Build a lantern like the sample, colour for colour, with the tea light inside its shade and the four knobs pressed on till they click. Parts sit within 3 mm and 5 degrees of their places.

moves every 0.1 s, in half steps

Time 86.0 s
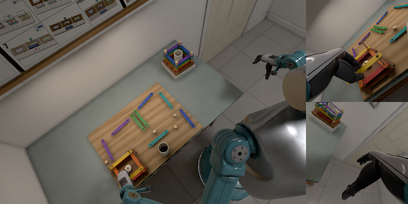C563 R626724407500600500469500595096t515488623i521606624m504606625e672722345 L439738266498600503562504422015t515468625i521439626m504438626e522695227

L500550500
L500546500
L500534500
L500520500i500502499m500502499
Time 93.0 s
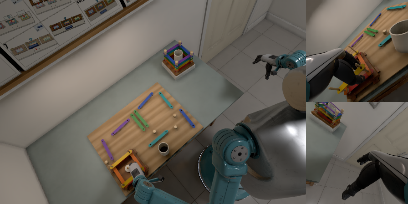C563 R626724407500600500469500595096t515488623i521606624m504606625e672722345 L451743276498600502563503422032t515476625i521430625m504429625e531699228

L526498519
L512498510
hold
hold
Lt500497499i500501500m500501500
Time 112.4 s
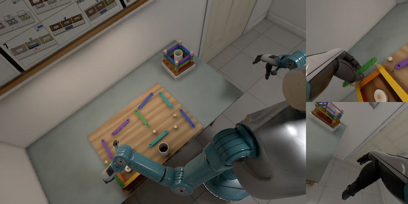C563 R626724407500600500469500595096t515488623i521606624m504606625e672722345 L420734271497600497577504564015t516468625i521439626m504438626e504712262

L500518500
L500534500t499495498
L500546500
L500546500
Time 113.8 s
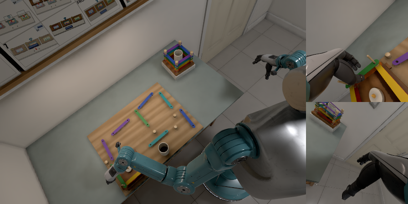C563 R626724407500600500469500595096t515488623i521606624m504606625e672722345 L420741272497600497577504564028t515474625i521432626m504431625e507714263

L495432526e467482503
L490432548
L487442572
L488460592501502498500
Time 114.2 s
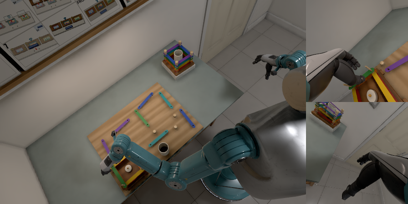C563 R626724407500600500469500595096t515488623i521606624m504606625e672722345 L418728284497600497577504564032t515477625i521430625m504429625e499710267

L492480602
L498498603
L503508602
L510516602
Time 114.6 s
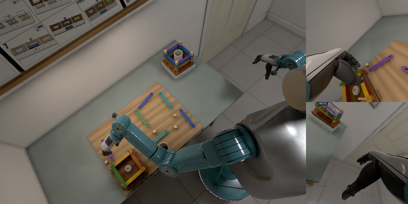C563 R626724407500600500469500595096t515488623i521606624m504606625e672722345 L417728306497600497577504564032t515477625i521430625m504429625e493708280

L516524601e496498557
L523530598
L528532597502502501500
L533536593
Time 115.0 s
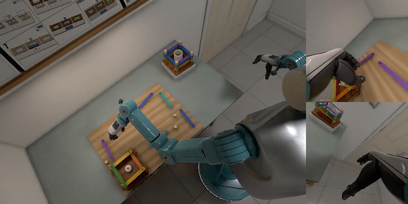C563 R626724407500600500469500595096t515488623i521606624m504606625e672722345 L423734327497600497577504563032t515477625i521430625m504429625e493708293

L538538589
L545542586
L549542582500502500500
L553544577
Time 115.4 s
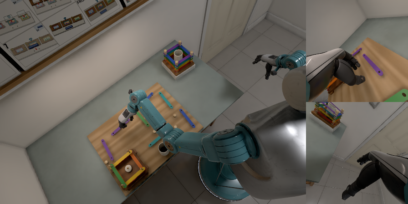C563 R626724407500600500469500595096t515488623i521606624m504606625e672722345 L433743346497600497578504563032t515477625i521430625m504429625e499709306

L553546572
L548542562
L542536549
L529530533
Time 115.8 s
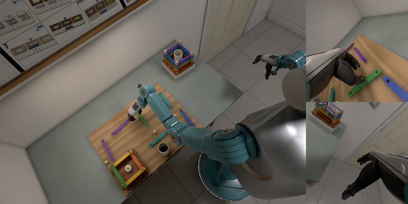C563 R626724407500600500469500595096t515488623i521606624m504606625e672722345 L442752358497600497578504563032t515477625i521430625m504429625e506710315

L517522518
L507510507
L503504502
hold
hold
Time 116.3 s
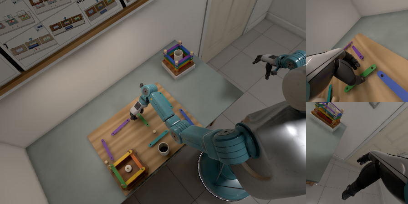C563 R626724407500600500469500595096t515488623i521606624m504606625e672722345 L444754360497600497578504563032t515477625i521430625m504429625e507710316

hold
L513516491501500498500t501497499i500501500m500501500
L524530485t501494499
L519528489t500497500m500502500
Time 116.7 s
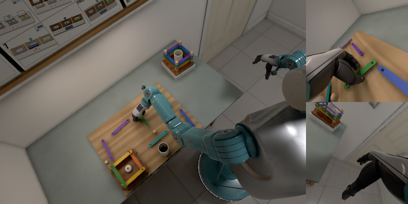C563 R626724407500600500469500595096t515488623i521606624m504606625e672722345 L447758358498600498578503562028t515473624i521431625m504430625e509713314

L506516494t500499500m500501500
L501508498t500498500i500502500m500501500
Lt500501500i500499500
Lt500497500i500501500m500501500
Lt500501500i500501500m500502500
Lt500498500m500501500
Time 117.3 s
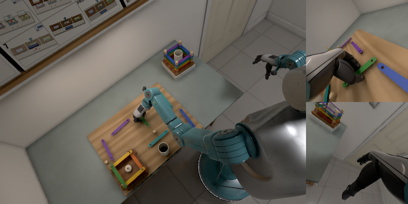C563 R626724407500600500469500595096t515488623i521606624m504606625e672722345 L447759357497600498578503563024t515472624i521432625m504432625e510713313

Lt500497500i500503500m500504500
Lt500496500i500504500m500505500
Lt500496500i500504500m500505500
Lt500496500i500504500m500505500
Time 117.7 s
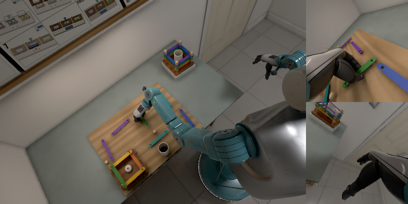C563 R626724407500600500469500595096t515488623i521606624m504606625e672722345 L447759357497600498578503563017t516468624i521436625m504437626e510713313

Lt500501500i500504500m500502500
Li500502500m500500499
Lt500496499m500501499
Lt500494499
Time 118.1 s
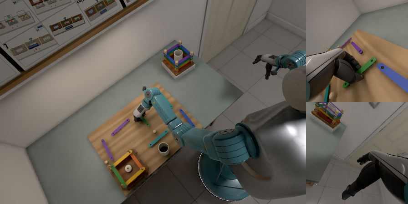C563 R626724407500600500469500595096t515488623i521606624m504606625e672722345 L447759357497600498578503563016t515469624i521438625m504438625e510713313

hold
Lt500496499m500502499
hold
L500490496
L499478487
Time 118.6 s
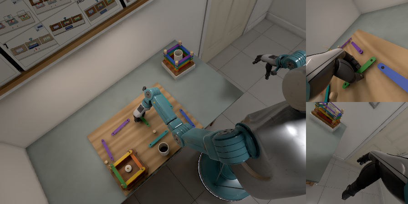C563 R626724407500600500469500595096t515488623i521606624m504606625e672722345 L448758357497600498578503563015t515468624i521437626m504438625e510714313

L497466467
L494460446e490512449
L493456426e487514435
L494452417e491512430
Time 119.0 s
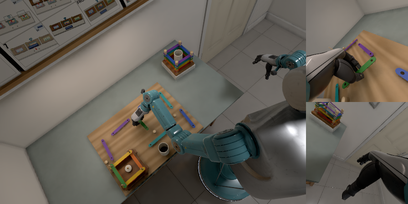C563 R626724407500600500469500595096t515488623i521606624m504606625e672722345 L447750346497600498578503562015t515468624i521437626m504438625e508716303

L493452412
L492452409
L495456409
L492456409
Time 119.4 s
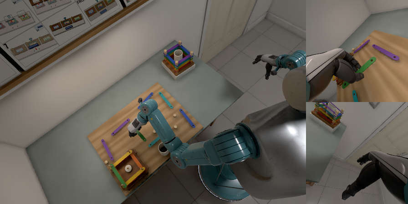C563 R626724407500600500469500595096t515488623i521606624m504606625e672722345 L445740327497600498578503562015t515468624i521437626m504438625e507718288

L492456409e513506454
L493458407e522510469
L493462407e521510471
L494464410e513504465
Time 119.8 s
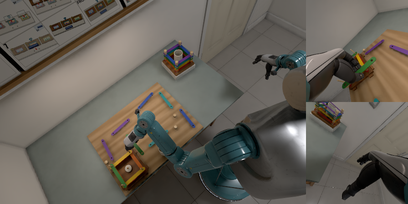C563 R626724407500600500469500595096t515488623i521606624m504606625e672722345 L444731307498600499578503562015t515468624i521437626m504438625e511719279

L494470420e507500464
L495480435
L496490455
L497498472499500502500
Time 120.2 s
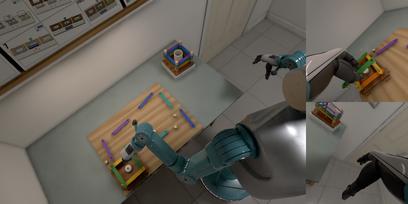C563 R626724407500600500469500595096t515488623i521606624m504606625e672722345 L443726293498600498578503562015t515468624i521437626m504438625e512719273

L499502487
hold
L500500500
hold
hold
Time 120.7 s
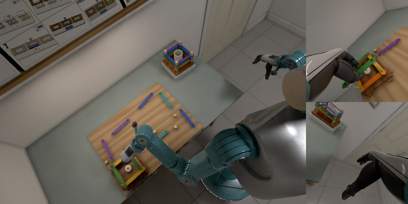C563 R626724407500600500469500595096t515488623i521606624m504606625e672722345 L442726291497600498578504562015t515468624i521437626m504438625e513719271

L503514499502504501500
L506524499503508502500
L506522499
L502518501
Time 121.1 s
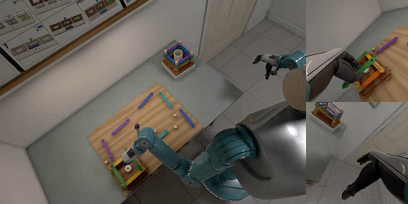C563 R626724407500600500469500595096t515488623i521606624m504606625e672722345 L443730291496600500580503559015t515468624i521437626m504438625e517720270

L499518502
L500516500
L501510498
hold
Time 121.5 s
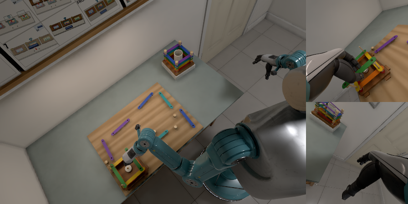C563 R626724407500600500469500595096t515488623i521606624m504606625e672722345 L443733291496600500580504559015t515468624i521437626m504438625e518721270

hold
hold
L499516502501502503500
L501534503
L502548501
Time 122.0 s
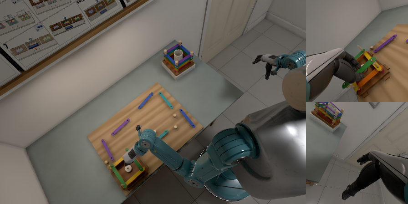C563 R626724407500600500469500595096t515488623i521606624m504606625e672722345 L443736291495600500581504559015t515468624i521437626m504438625e521722270

L500552500e522504492
L500542500
L500526500
L500510500
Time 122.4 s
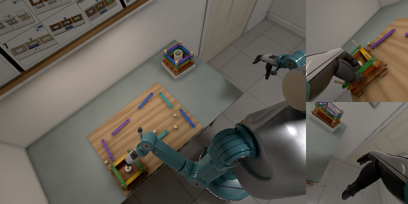C563 R626724407500600500469500595096t515488623i521606624m504606625e672722345 L443745291495600500581504559015t515468624i521437626m504438625e525723269

L500502500
hold
hold
Lt500499499m500501500
Lt501500500i500501500m500501500
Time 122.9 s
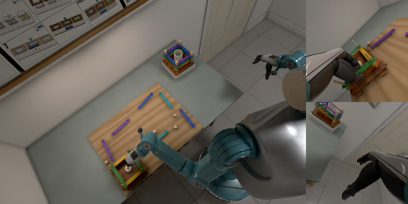C563 R626724407500600500469500595096t515488623i521606624m504606625e672722345 L443746291495600500581504559015t515468624i521437626m504438625e525723269

L500486500t500501500i500499500m500499500
L503472507t500501500i500498500m500498500
L511466531t500502500i500497500m500497500
L522470557t500503500i500497500m500497500
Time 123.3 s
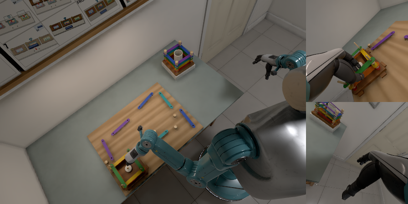C563 R626723407500600500469500595096t515488623i521606624m504606625e672722345 L444741294494600500581504559019t516470624i521435626m504436625e523723270

L533480578499500497500t500507500i500494500m500494500
L539490592i500495500
L540500597498502499500
L540504597
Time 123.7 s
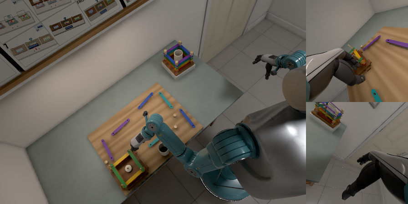C563 R626724407500600500469500595096t515488623i521606624m504606625e672722345 L452738312495600499581504558031t516476624i521430626m504430625e522724282

L541506595e519504574
L541510595e525502576
L541512598501502498500e520496568
L540514597
